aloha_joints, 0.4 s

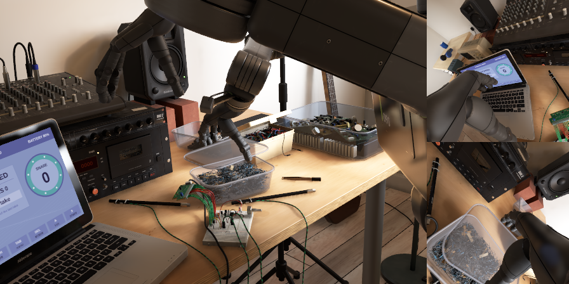R joints 101 55 -98 137 60 -115 118, 385 -278 91, -13 -16 -98, 71 -70 2, 96, tips 14 -23 117, 21 116 118, 4 115 120, -13 112 119, -28 108 100. L joints 126 10 -89 94 79 -90 84, 501 -52 286, 0 0 -100, -100 0 0, 96, tips 15 12 123, 21 -106 124, 4 -106 125, -13 -107 122, -28 -104 102. Torso joints 179. Camera 324 667 442, 9 -94 -33, -100 -7 -7
[2.194, 0.182, -1.550, 1.645, 1.382, -1.572, 1.460, 1.00, 0.015, 0.012, 0.123, 0.021, -0.106, 0.124, 0.004, -0.106, 0.125, -0.013, -0.107, 0.122, -0.028, -0.104, 0.102, 1.771, 0.955, -1.712, 2.387, 1.044, -2.008, 2.060, 1.00, 0.014, -0.023, 0.117, 0.021, 0.116, 0.118, 0.004, 0.115, 0.120, -0.013, 0.112, 0.119, -0.028, 0.108, 0.100, 0.179]

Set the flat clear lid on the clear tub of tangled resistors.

[2.195, 0.182, -1.549, 1.644, 1.382, -1.573, 1.460, 1.00, 0.015, 0.012, 0.123, 0.021, -0.106, 0.124, 0.004, -0.106, 0.125, -0.013, -0.107, 0.122, -0.028, -0.104, 0.102, 1.898, 0.873, -1.858, 2.378, 1.229, -2.011, 2.348, 1.00, 0.014, -0.023, 0.117, 0.021, 0.113, 0.119, 0.004, 0.115, 0.120, -0.013, 0.112, 0.119, -0.028, 0.108, 0.100, 0.179]
